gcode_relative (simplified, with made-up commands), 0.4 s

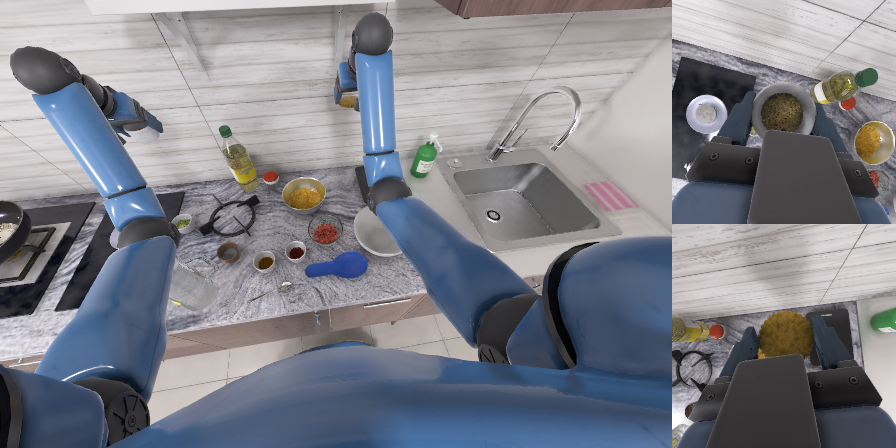R 764 -172 377, 61 2 -79, 3 -100 0, 70. L 734 406 357, 58 4 -81, 7 -100 0, 69. Base. Head -10 56. Camera 101 -12 713, 55 -10 -83, -17 -98 0

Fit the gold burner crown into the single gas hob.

T1 G91 G1 X0.0 Y0.0 Z0.0 A0.0 B0.0 C0.0 S58.9
T2 G91 G1 X0.1 Y-0.4 Z0.5 A0.0 B0.0 C0.0 S59.0
M100 (base) -0.4 20.7 0.0
